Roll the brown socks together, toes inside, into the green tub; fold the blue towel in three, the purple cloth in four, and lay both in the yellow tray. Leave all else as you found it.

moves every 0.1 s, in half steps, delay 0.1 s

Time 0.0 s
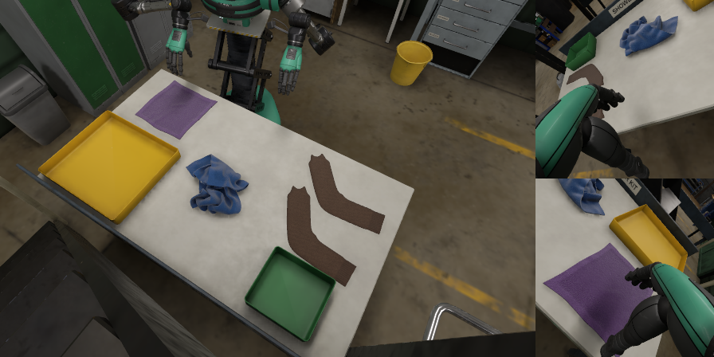C559 R415718521501600499471500404096t515488623i521606624m504606625r487607622l472604602e348693583 L520711488500600499528501596096t515512623i521394624m504394625r487393622l472396602e564719562

hold
B500501500
B501504499
B501509498
B502514497
B503519496
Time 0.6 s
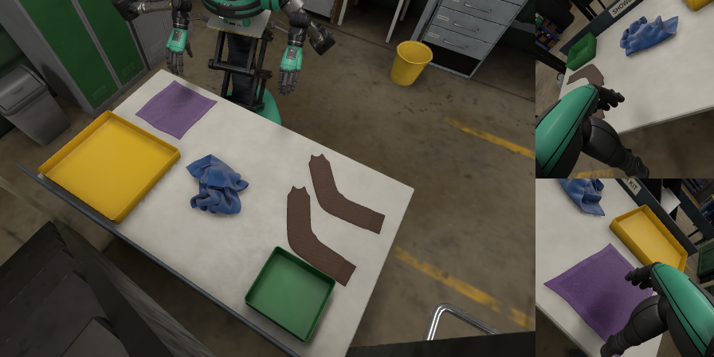C559 R415718521501600499471500404096t515488623i521606624m504606625r487607622l472604602e349693583 L520711487500600499529501596096t515512623i521394624m504394625r487393622l472396602e566719562

B504523495
R502500499 B505528494
B505532493
B506536492
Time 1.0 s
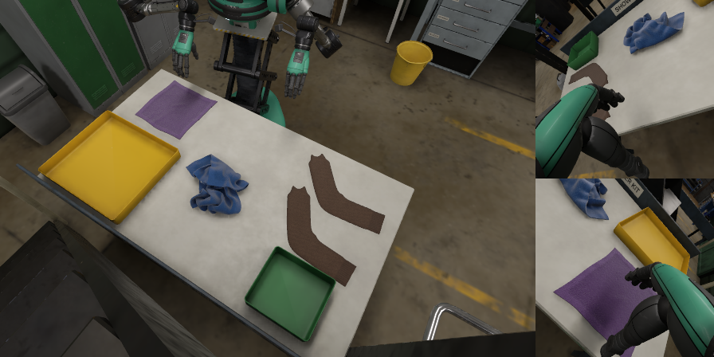C559 R423718517501600499470500405096t515488623i521606624m504606625r487607622l472604602e357693581 L527711483500600499530501595096t515512623i521394624m504394625r487393622l472396602e573719556

B506540491
B507544490
B508548489
B509551489
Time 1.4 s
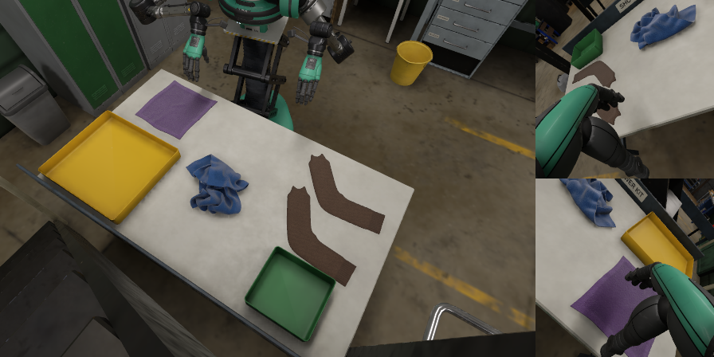C559 R435718511501600499467500405096t515488623i521606624m504606625r487607622l472604602e371693576 L538711474500600499532501595096t515512623i521394624m504394625r487393622l472396602e586719546

B509555488
B510558487
B510561486
B511563486
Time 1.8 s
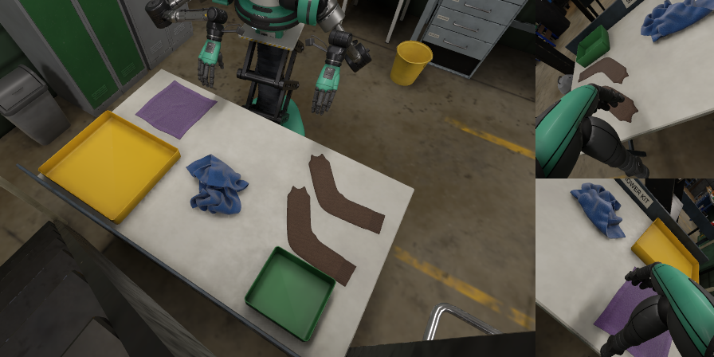C559 R451718502501600499464500407096t515488623i521606624m504606625r487607622l472604602e390693569 L553711461500600499536501593096t515512623i521394624m504394625r487393622l472396602e604719532

B511566486
B512568485
B512570484
B512571484
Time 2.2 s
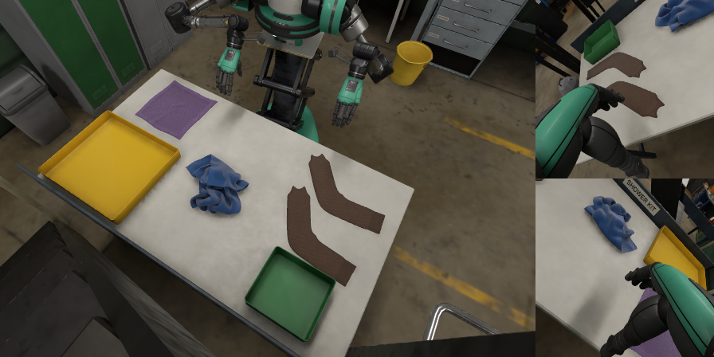C559 R471718491501600499460500408096t515488623i521606624m504606625r487607622l472604602e412693560 L571711445500600499539501592096t515512623i521394624m504394625r487393622l472396602e624719514

B512573484
B513574484
B513575483
B513575483
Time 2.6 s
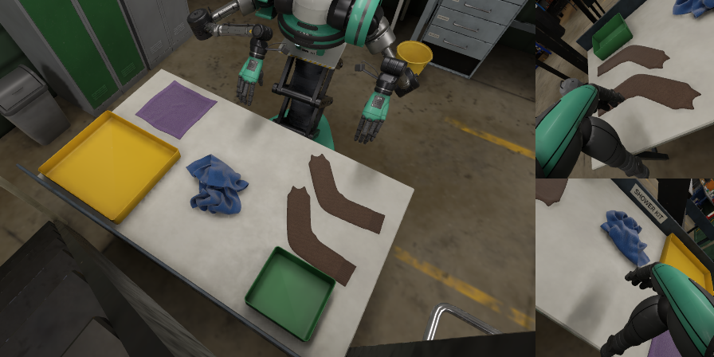C559 R492718477500600499456500410096t515488623i521606624m504606625r487607622l472604602e436693549 L590711427500600499544501590096t515512623i521394624m504394625r487393622l472396602e647719493

B513575483
B513574484
B512574484
B512574484
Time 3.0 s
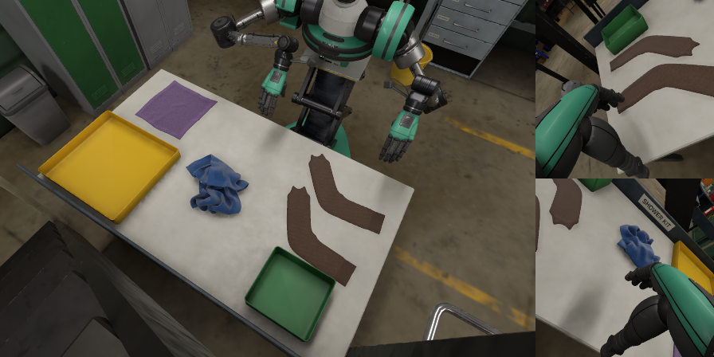C559 R514718461500600499452500412096t515488623i521606624m504606625r487607622l472604602e461693536 L609711407500600499548501588096t515512623i521394624m504394625r487393622l472396602e668719470

B513573483
B513571484
B512569485
B511568485
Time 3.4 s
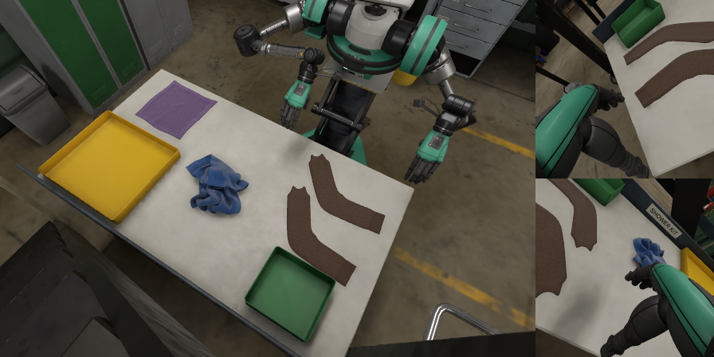C559 R534718445500600499448500415096t515488623i521606624m504606625r487607622l472604602e484693523 L626711386500600499552501585096t515512623i521394624m504394625r487393622l472396602e688719447

B511566485
B511563486
B510560487
B509557487
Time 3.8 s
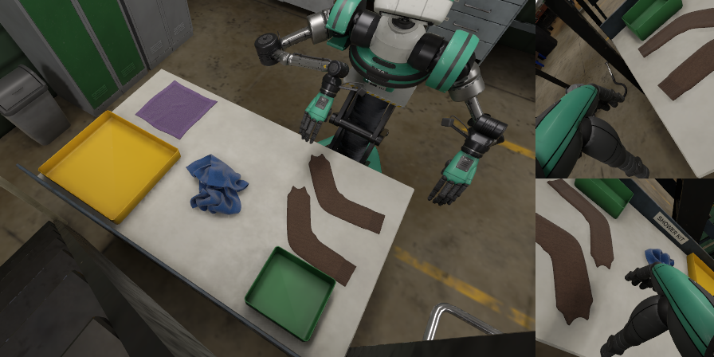C559 R551718430500600499444500417096t515488623i521606624m504606625r487607622l472604602e505693509 L641711367500600499556501583096t515512623i521394624m504394625r487393622l472396602e706719425

B509554488
B509551489
B508548490
B507544490
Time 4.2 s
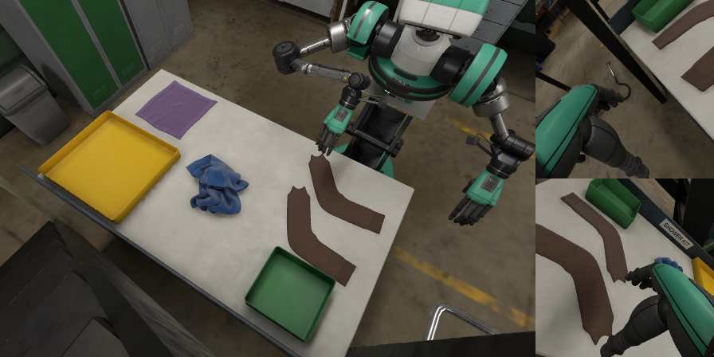C559 R565718417500600499441500419096t515488623i521606624m504606625r487607622l472604602e522693498 L653711351500600499558501581096t515512623i521394624m504394625r487393622l472396602e719719407

B506539491
B506535492
B505531493
B504527494
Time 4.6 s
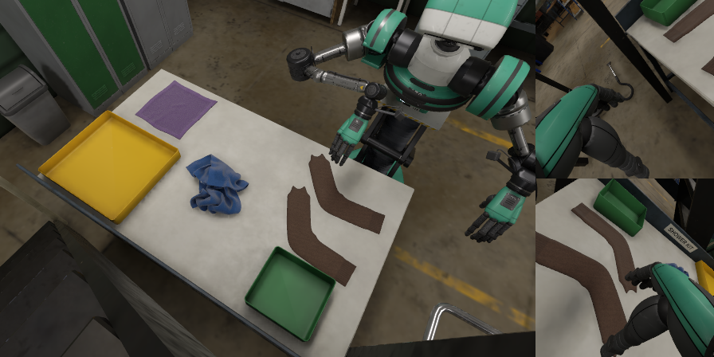C559 R575718407500600499439500420096t515488623i521606624m504606625r487607622l472604602e534693489 L661711339500600499560501580096t515512623i521394624m504394625r487393622l472396602e729719393

B503522495
B503518496
B503513497
B502509498
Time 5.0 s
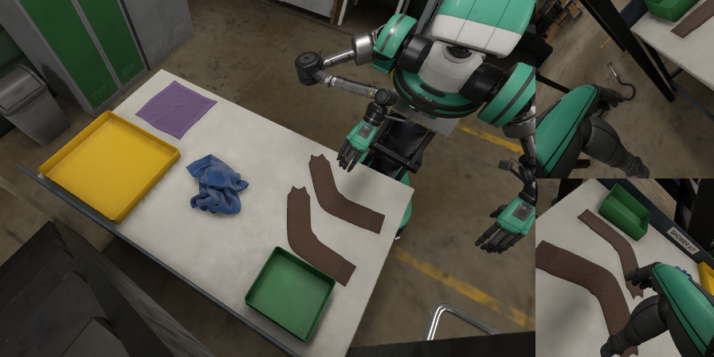C559 R581718401500600499438500421096t515488623i521606624m504606625r487607622l472604602e541693484 L666711332500600499562501579096t515512623i521394624m504394625r487393622l472396602e734719385

hold
hold
hold
hold
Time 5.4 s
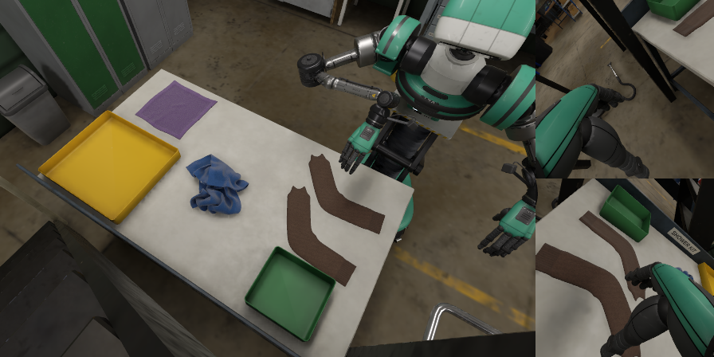C559 R582718400500600499438500422096t515488623i521606624m504606625r487607622l472604602e542693482 L667711330500600499562501578096t515512623i521394624m504394625r487393622l472396602e736719383

hold
hold
R495502499500498500500t500505501i500495501m500495500r500495500l500497502 L487504498t500495501i500505501m500505500r500505500l500503502
R485506498500494500500t500510501i500490501m500489500r500490500l500492504 L467506496t500490501i500510501m500511500r500511500l500508504
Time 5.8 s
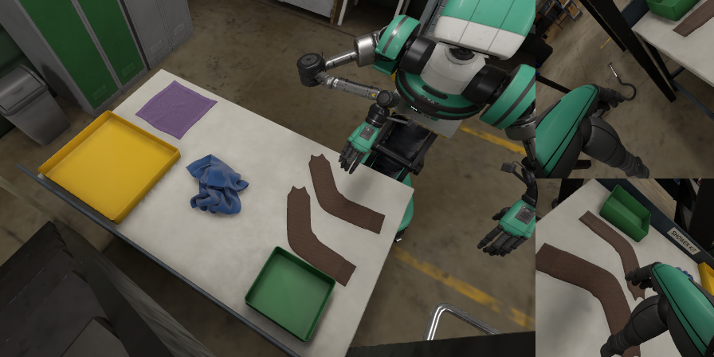C559 R581718400500600499438500422096t515488623i521606624m504606625r487607622l472604602e542693482 L667711330500600499562501578096t515512623i521394624m504394625r487393622l472396602e735719383

R469510495498490501500t500511501i500488501m500488500r500488500l500491505 L440512493t500489501i500512501m500512500r500512500l500509504
R461514493498486501500t500513500i500488500m500488500r500488500l501492504 L418518491t500487500i500512500m500512500r500512500l501508504
R454518490498484501500t500512500i500489500m500488500r500488500l501493503 L403522490t500488500i500511500m500512500r500512500l501506503
R453518491497482499500t500512500i500489500m500488500r500488500l501491502 L398524488t500488500i500511500m500512500r500512500l501509503
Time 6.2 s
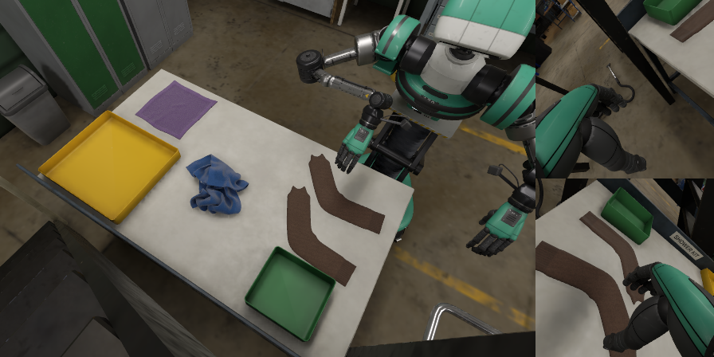C559 R576720399500600499443499418078t515500624i521593626m504594625r488594622l472596607e542692488 L656714329500600499562500579078t515500624i521407626m504406625r488406622l472405607e731717377

R450518490497482499500t500514500i500489500m500488500r500488500l500488502 L396524489501498502500t500488500i500512500m500512500r500512500l500509502
R451518492497482502500t500512500i500488500m500488500r500488500l500488500 L396524489t500495500i500505500m500505500r500505500l500511501
R453520491497484502500t500504500i500498500m500499500r500495500l499494500 L396524489t500497500i500505500m500505500r500505500
R453520491498484501500t501517497i500492499m500496499r500495500l500494500 L395524488t500502500i500501500m500501500
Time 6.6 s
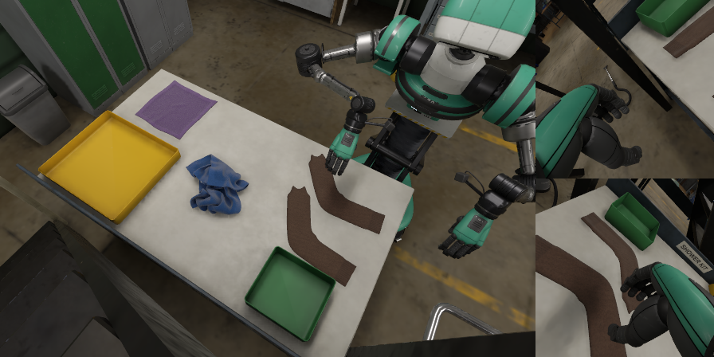C559 R566724396500600497454498411048t515516624i521579626m504579625r488579622l473582609e541692496 L635719326501600500561499579051t515486624i521421626m504420625r488420622l473417611e717717370

R452518489497482499500t500501500i500497500m500497500l500498500 L395524488t500491499i500506499m500503499
R452518489497482499500i500498500m500499500l500497500 L395524488t500499500i500501500m500501500l500498499
R451518492497482502500t501512497i500491498m500494499 L396524489498498501500t500492500i500504500m500503500l500500499
R453518491497482502500t500498500i500499500m500498500 L394524490t500502500i500498500m500500501
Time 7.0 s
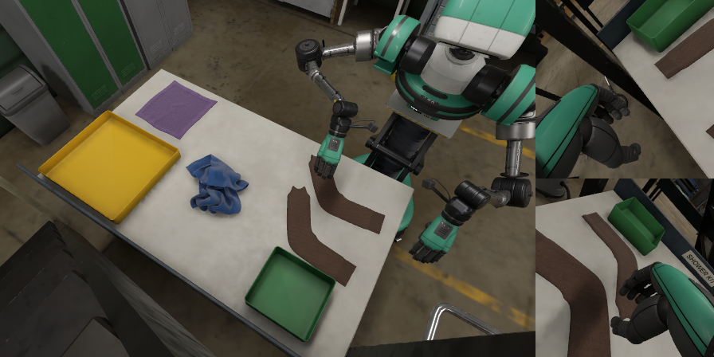C559 R556728394500600496466496406037t515522624i521573625m504575625r488575622l473577609e541691501 L614724323501600500561499579044t515482624i521425625m504422625r488422622l473420610e699717367

R453518491497482502500i500501500 L394526490t500501500
R453518491498484501500 L396526489m500499500
R452518489498484501500 L396524489499498503500
R452518489497482499500 L396524489
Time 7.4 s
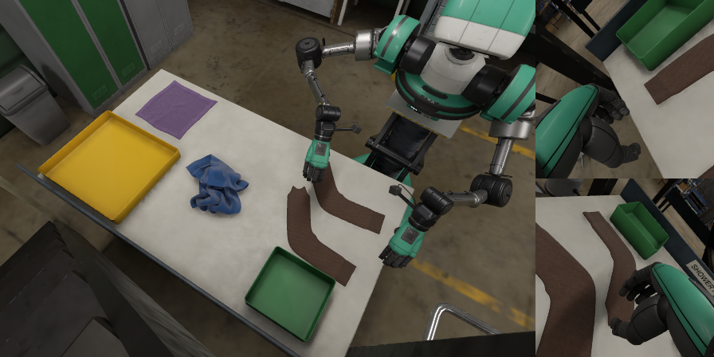C559 R547731392499600494478494403037t515521624i521573625m504573625r488574622l472576609e541691503 L593729321501600500560499580045t515483624i521423625m504423626r488422622l473420609e681715368

R454518490497482499500 L399524490
R458516492498484501500 L407522492
R468512493498488501500 L429518493
R479508496498492501500 L453512495
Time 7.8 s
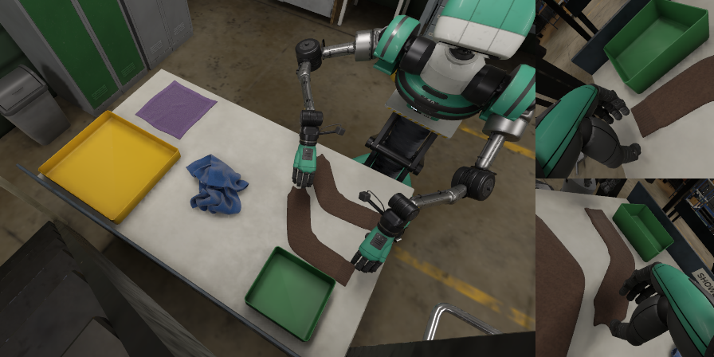C559 R537735390500600493490493401038t515520624i521573625m504573625r488574622l472576609e542692502 L573734319501600500559499580046t515483624i521423625m504422625r488422622l473420609e663708371

R490504499 L477506500
hold
hold
hold
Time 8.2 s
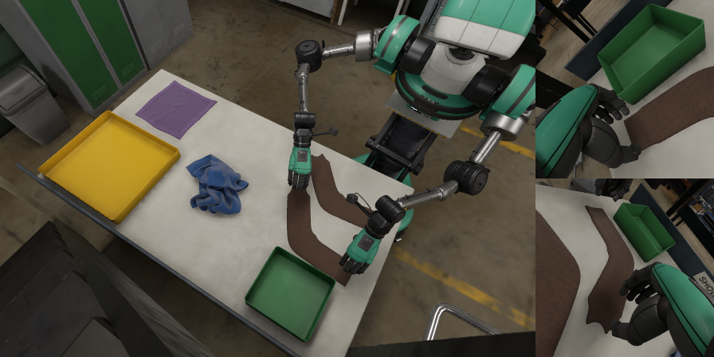C559 R534736389500600492493492401038t515520624i521573625m504573625r488574622l472576609e542693501 L567736318500600500559500581046t515483624i521423625m504422625r488422622l473420609e658704373

R502504499 L499504498
R501528495 L499528491499500503500
R500554488 L502554485496500505500
R501564486 L505564481495500508500
